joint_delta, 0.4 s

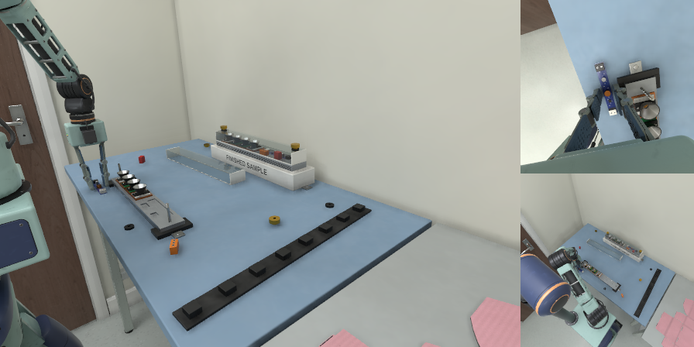R joints -75 45 -19 101 22 37 -44, 274 441 24, 0 0 -100, 100 -3 0, 28. Torso joints 409. Base. Camera 97 -579 355, 59 73 -34, 77 -64 -4

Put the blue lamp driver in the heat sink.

R500500500500500500500472
